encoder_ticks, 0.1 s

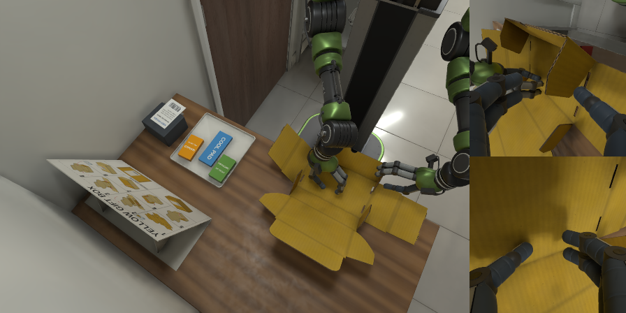R joints -35 14 65 -17 -76 -52, 494 85 31, 16 47 -87, -13 88 45, 35, tips 0 -27 145, 12 25 147, -12 25 147. L joints 24 -7 92 16 -86 -108, 413 213 89, 15 -81 -56, -2 57 -82, 60, tips 0 40 146, 12 -37 146, -12 -37 146. Torso joints 835. Base. Camera 930 103 979, -34 -32 -88, -55 83 -9
1647,2206,2782,1855,1179,1455,35,0,-27,145,12,25,147,-12,25,147,2318,1970,3093,2231,1070,821,60,0,40,146,12,-37,146,-12,-37,146,835,0,0,2048

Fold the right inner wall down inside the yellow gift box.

1651,2208,2764,1858,1195,1455,54,0,-46,148,12,25,147,-12,25,147,2337,2023,3052,2195,986,896,65,0,42,146,12,-40,146,-12,-40,146,835,0,0,2048
